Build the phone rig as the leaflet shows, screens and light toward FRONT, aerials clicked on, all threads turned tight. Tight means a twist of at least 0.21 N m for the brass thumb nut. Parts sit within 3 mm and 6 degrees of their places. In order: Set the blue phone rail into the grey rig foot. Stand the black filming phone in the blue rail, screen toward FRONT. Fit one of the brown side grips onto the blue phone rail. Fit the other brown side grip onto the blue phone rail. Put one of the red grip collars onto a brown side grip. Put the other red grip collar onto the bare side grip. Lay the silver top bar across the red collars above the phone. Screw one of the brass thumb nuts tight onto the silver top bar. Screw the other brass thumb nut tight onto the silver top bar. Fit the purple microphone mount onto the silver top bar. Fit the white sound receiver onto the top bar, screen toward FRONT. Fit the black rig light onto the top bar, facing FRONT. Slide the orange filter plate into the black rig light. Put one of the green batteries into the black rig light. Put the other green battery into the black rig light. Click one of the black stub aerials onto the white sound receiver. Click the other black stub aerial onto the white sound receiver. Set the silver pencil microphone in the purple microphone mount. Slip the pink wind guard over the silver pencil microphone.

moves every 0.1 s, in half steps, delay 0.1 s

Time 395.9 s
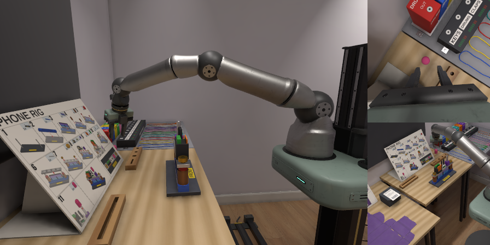C511 R424560470475593526572500570044e524489428

R481518507505486508500
R493508503
R498502499501498503500
hold
hold
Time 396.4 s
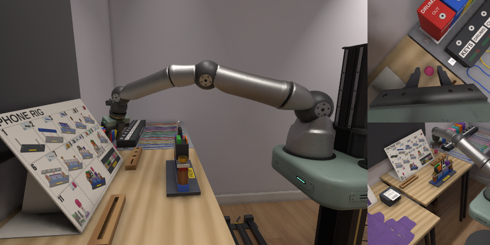C511 R419566472467591526563500577044e522493430

hold
R502512501
R502526501
R500538500
R500540500
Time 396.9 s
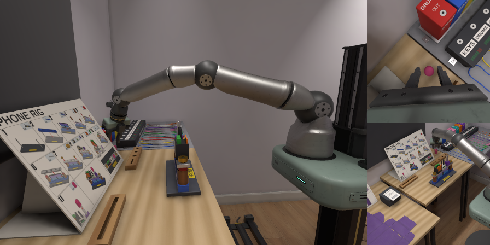C511 R419569472467591526563500577044e522494430

R499534502500502500500
R500526500
R500512500
R500502500
R500500500
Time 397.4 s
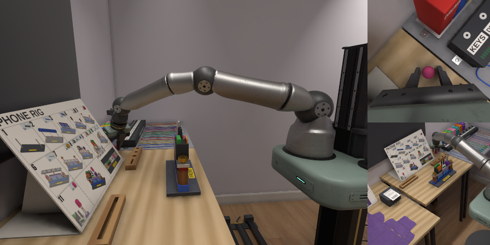C511 R419577472468591527564500577044e521498430

R500500500500500500495
hold
R500500500500500500495
hold
R500500500500500500495
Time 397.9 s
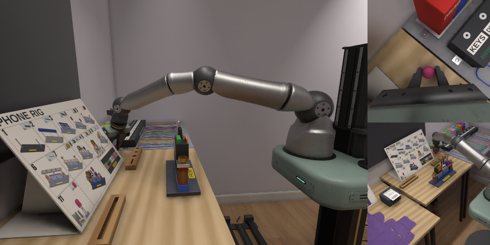C511 R419577472467591527564500577034e521498430

hold
R500500500500500500495
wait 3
R504482498
R511460493
R532442480
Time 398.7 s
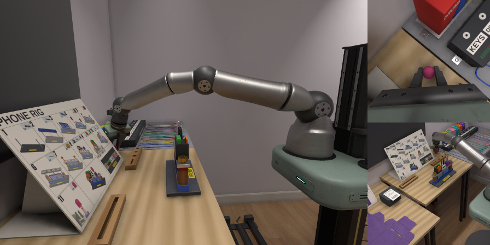C511 R419575472467591527564500577029e521497430

R552436469501500498500e535404451
R565432463e545398446
R572438460e554402451
R576442458
R575444455
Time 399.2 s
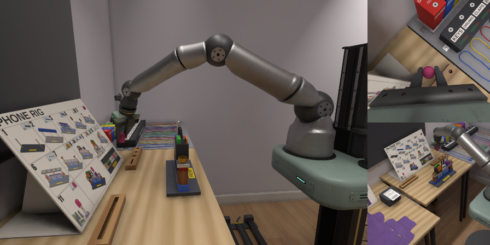C511 R434558464467590527564500577029e532472418

R577444456
R578448454
R578450454
R578450454
R581450454
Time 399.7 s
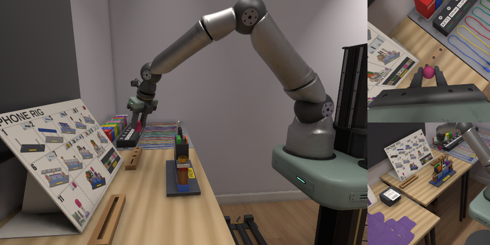C511 R455543451467591527564500577029e551450408

R581454454
R581456454
R582458452
R583460450500500500500
R581466454
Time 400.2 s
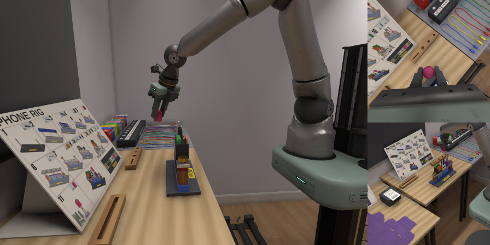C511 R478530438467591527564500577029e576436404

R572478460
R556490467
R532500480501500498500
R512506491
hold
